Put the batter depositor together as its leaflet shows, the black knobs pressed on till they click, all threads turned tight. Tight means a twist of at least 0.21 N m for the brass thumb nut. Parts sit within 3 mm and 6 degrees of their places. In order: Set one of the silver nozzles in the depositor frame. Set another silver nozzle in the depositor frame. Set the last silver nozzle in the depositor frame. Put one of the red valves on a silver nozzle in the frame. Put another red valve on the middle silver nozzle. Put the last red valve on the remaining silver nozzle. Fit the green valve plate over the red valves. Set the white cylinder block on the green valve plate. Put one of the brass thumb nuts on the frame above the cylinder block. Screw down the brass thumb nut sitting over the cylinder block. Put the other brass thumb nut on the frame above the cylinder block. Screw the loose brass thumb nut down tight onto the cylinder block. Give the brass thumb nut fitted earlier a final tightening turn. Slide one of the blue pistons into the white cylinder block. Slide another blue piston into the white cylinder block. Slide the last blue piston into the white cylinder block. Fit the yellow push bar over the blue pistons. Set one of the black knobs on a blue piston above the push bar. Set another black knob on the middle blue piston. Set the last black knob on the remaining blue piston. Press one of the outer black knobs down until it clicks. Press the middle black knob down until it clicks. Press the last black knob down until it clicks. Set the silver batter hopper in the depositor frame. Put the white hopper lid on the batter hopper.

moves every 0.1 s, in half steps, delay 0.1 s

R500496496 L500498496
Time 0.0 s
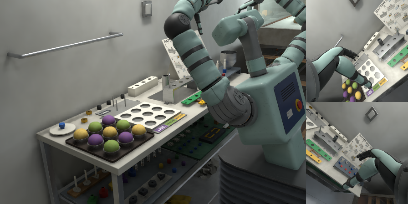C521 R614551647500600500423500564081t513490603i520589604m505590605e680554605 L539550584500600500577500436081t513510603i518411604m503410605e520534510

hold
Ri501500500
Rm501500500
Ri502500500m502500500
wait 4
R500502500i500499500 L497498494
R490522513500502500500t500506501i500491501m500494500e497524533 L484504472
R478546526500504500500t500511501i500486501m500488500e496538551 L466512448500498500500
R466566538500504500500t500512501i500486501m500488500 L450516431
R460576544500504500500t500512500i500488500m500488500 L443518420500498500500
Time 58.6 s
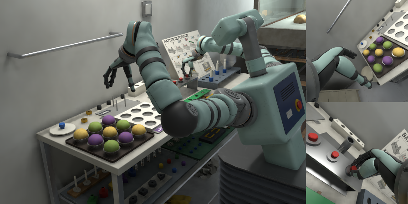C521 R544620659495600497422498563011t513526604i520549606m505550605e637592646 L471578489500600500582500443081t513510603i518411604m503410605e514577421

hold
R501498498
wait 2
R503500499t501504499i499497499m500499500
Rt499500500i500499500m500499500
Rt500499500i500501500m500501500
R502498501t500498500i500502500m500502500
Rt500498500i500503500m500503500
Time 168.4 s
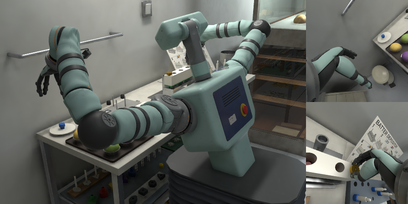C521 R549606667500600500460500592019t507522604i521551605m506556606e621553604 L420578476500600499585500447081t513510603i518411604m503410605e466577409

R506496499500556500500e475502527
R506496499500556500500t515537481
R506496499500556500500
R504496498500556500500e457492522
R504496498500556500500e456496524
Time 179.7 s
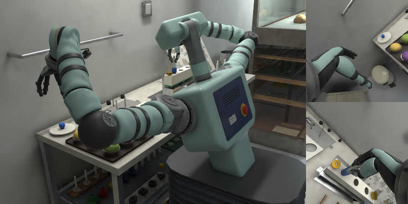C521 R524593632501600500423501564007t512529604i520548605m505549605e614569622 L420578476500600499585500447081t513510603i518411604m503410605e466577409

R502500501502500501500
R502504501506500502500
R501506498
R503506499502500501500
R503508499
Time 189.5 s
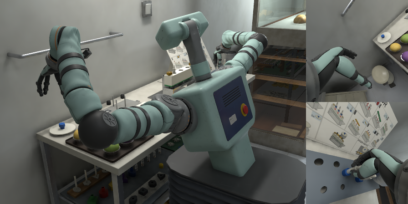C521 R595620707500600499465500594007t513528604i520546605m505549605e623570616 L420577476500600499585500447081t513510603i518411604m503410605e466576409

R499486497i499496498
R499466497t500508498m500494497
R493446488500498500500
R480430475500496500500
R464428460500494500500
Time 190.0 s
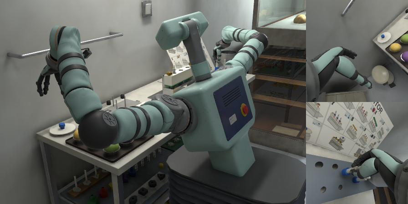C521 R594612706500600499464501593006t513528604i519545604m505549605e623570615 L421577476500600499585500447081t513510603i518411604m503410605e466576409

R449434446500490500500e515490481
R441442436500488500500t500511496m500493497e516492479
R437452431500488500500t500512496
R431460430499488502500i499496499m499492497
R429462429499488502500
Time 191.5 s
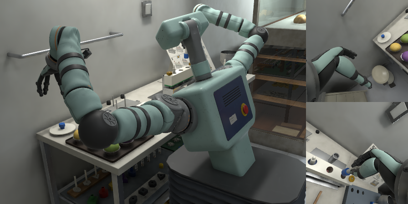C521 R540580651500600500437500578006t513529604i519545605m505549605e622562612 L420578476500600499585500447081t513510603i518411604m503410605e466576409

R474554469
R489550484
R497534493
R501514498
hold
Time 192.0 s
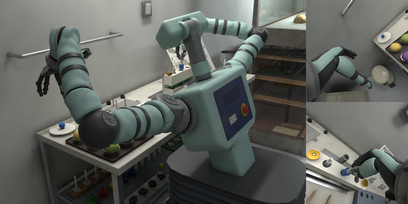C521 R534593646500600499435500576006t513529604i519545605m505549605e621562612 L420578476500600500585500447081t513510603i518411604m503410605e466576409

Rt499512496i500497499
hold
hold
hold
hold
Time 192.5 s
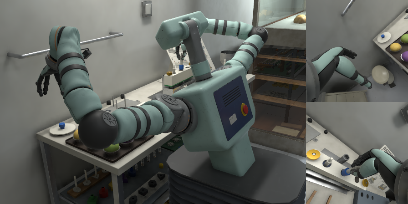C521 R534593646500600499435500576006t513529604i520545605m505549605e621562612 L420578476500600499585500447081t513510603i518411604m503410605e466576409

R503498499
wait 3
R499500497506500499500
R498502496512500496500
R498504496
R501506498
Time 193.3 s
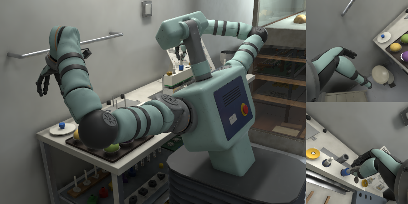C521 R534593646502600504435498576006t513529604i520545605m505549605e621562612 L420578476500600499585500447081t513510603i518411604m503410605e466576409

R503508499
R504508498i500498499m499491495
R501508498
R501508498
R503508499
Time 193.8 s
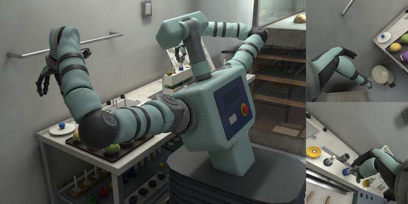C521 R534596645502600505435498576005t513529604i520545604m504549605e621562612 L420578476500600500585500447081t513510603i518411604m503410605e466576409

R503506499
R503506499
R503508499
R501508498e497508508
R501506498
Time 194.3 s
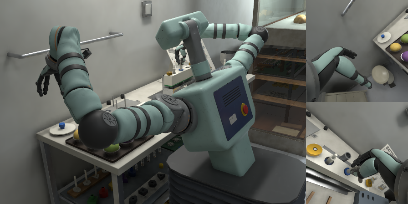C521 R534599645502600504435498576005t513529604i520544604m504549605e622562611 L420578476500600500585500447081t513510603i518411604m503410605e466576409

R503506499
R503508499
R502508497
R502508497t498511496i499500500
R503506499
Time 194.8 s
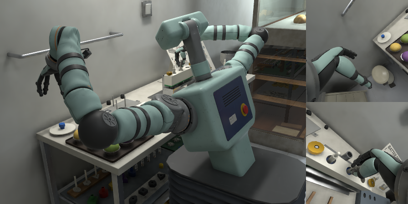C521 R534602645502600504435498576005t513529604i520544604m504549605e622562612 L420578476500600500585500447081t513510603i518411604m503410605e466576409

R502506501
R503508499
R501508498
hold
hold
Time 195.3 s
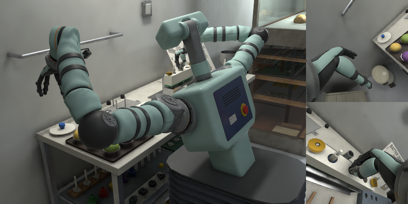C521 R533605645502600504435498576005t512529604i519545605m504549605e622562612 L420578476500600500585500447081t513510603i518411604m503410605e466576409

hold
hold
R503498499
hold
Ri500498499
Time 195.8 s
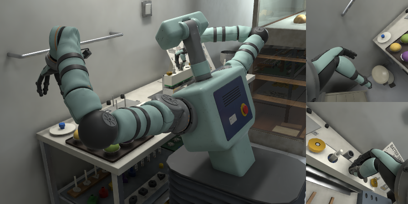C521 R534605645502600504435498576005t512529604i519545605m504549605e622562612 L420578476500600500585500447081t513510603i518411604m503410605e466576409

Rt499505499i500499500m500495498
Rt500499500i500501500m500500501
Rm500501500
Rt500499500i500502500m500502500
Rt500498500i500503500m500502499
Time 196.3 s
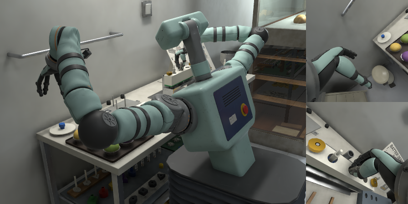C521 R534605645502600504435498576008t512527604i520546605m504550606e622562612 L420578476500600500585500447081t513510603i518411604m503410605e466576409

Rt500497499i500504500m500503499
R503496499t500491500i500511501m500509500
R503492499t500493500i500511500m501508500
R501480498i500509500
R501464498i500504500
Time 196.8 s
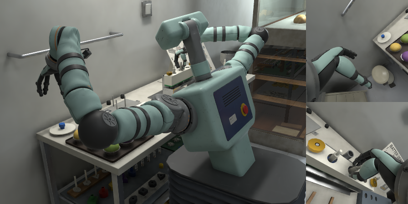C521 R534604645502600504435498576025t512520604i520557605m505559605e622562612 L420578476500600499585500447081t513510603i518411604m503410605e466576409

R503454499t501499500
R504450500
R522460517
R550478544501502498500e520498480
R570496561502504497500e524500473
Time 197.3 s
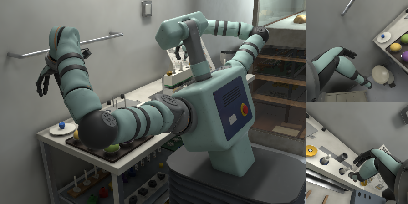C521 R537593648502600504435498576028t513519604i520559605m505560605e622562611 L420578476500600500585500447081t513510603i518411604m503410605e466576409

R578508571502506497500e523502475
R581514573502506497500e519504481
R581516573503506495500e515506488
R581516573503506495500
R579516572503506495500
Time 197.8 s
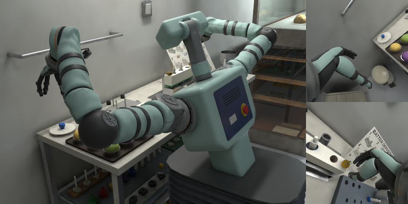C521 R558597668505600506439499579028t513519604i520559605m505560605e629562604 L420578476500600500585500447081t513510603i518411604m503410605e466576409

R581516573503506495500
R581518573503506495500
R580518575503506495500
R578516574503506495500
R579516572503506495500
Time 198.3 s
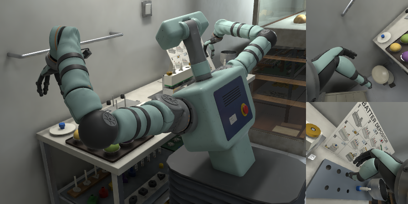C521 R580602689509599507443500582028t513519604i520559605m505560605e629565605 L420578476500600500585500447081t513510603i518411604m503410605e466576409

R579516572503506495500
R577516573503506495500
R575516572503506495500
R569514563503506495500
R557510551503504495500
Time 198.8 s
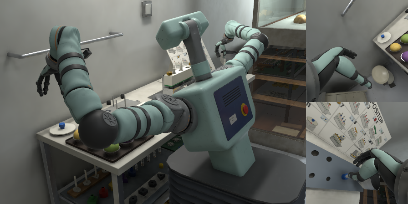C521 R602607710513599507447501585028t513519604i520559605m505560605e624570615 L421577476500600500585500447081t513510603i518411604m503410605e466576409

R536504533
R513500513
R502498501501502498500
R499496497
hold
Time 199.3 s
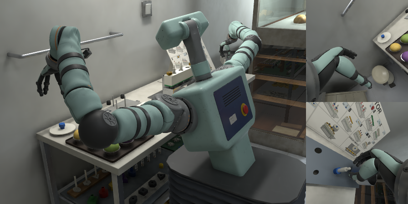C521 R609609716515599508449501586028t513519604i520559605m505560605e618573621 L421577476500600499585500447081t513510603i518411604m503410605e466576409

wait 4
R499496497
hold
hold
R499512497502500501500
R499528497
R499536497
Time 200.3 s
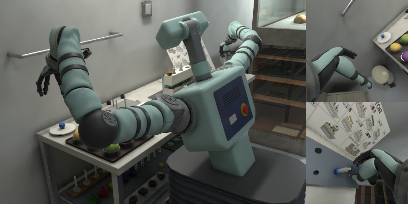C521 R608610716515599509449500586028t513519604i520559605m505560605e619573621 L420578476500600499585500447081t513510603i518411604m503410605e466576409

R499538497
R501530498
R500520496
R500510496
hold
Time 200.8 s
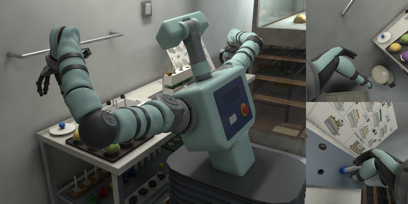C521 R608620716515599509449500586028t513519604i520559605m505560605e620573620 L420577476500600499585500447081t513510603i518411604m503410605e466576409

hold
hold
Rt500504500i500496500m500495500
hold
Ri500495500
Rt500503500i500495500m500495500
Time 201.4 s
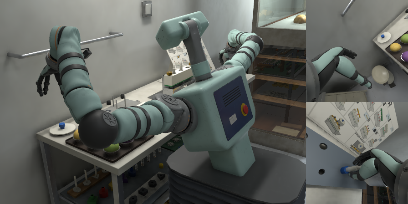C521 R608621715515599509449500586021t513522604i520556605m505556605e620573620 L421577476500600499585500447081t513510603i518411604m503410605e466576409

Rt500503500i500495500m500495500
Ri500495500
Rt500503500i500495500m500495500
Rt500503500i500495500m500495500
Rt500503500i500495500m500495500
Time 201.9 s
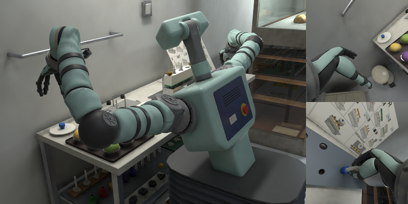C521 R608621715515599509449500586011t513526604i520549605m505550605e620573620 L421577476500600499585500447081t513510603i518411604m503410605e466576409

Rt500499500i500495500m500499500
Rt500501499i500499499m500499499
Rt500507498i499498498m500497498
Rt501513497i499497498m500495498
Rt501510498
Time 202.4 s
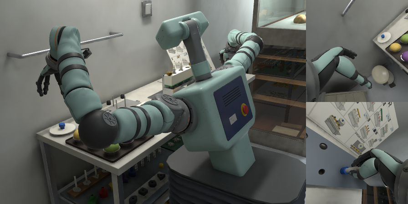C521 R608621715515599509449500586008t513526604i520546605m505547605e620574620 L421577476500600499585500447081t513510603i518411604m503410605e466576409

R499488497
R498476496t500507498
R485464486
R468456468500498500500e520490477
R450452451502496501500e527486470
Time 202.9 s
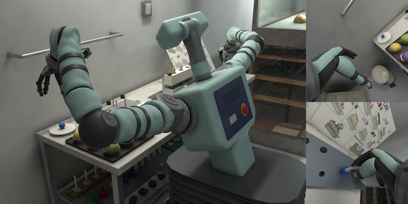C521 R605615713515599509449500586007t513527604i520546605m506548605e621572619 L421577476500600499585500447081t513510603i518411604m503410605e466576409

R436452440502494501500t500510497i499495498m499494497
R429454433500494500500t501511496
R427454432499494502500t501512496i499494498m499493497
R426456431497492501500t501513496
R427458429497492501500m500493497
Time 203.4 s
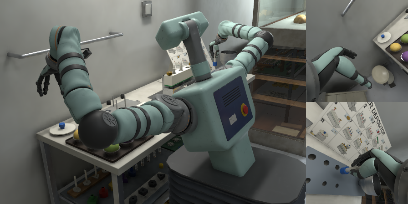C521 R587603697514598511444499583006t513528604i520546605m505547605e627567609 L420577476500600499585500447081t513510603i518411604m503410605e466576409

R427458429499494502500i498494498e502490489
R426458431499494502500
R426456431499494502500
R426456431499492502500
R424460430497492501500
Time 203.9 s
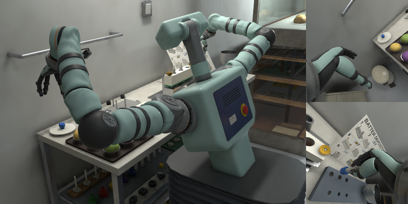C521 R566592678514598512440499580006t513528604i520546605m505547605e628563605 L420578476500600499585500447081t513510603i518411604m503410605e466577409

R424462430497494501500e479498525
R429478433499494502500e480504528
R435500439499494502500
R451522454
R474536474
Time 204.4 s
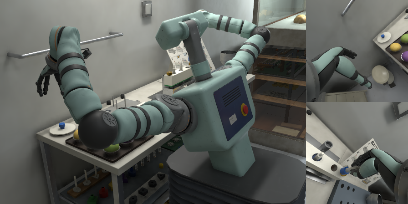C521 R546587661513598513435499576006t513528604i520546605m505547605e623562610 L420578476500600499585500447081t513510603i518411604m503410605e466576409

R490532489
hold
hold
R503498499499498502500
R501498498
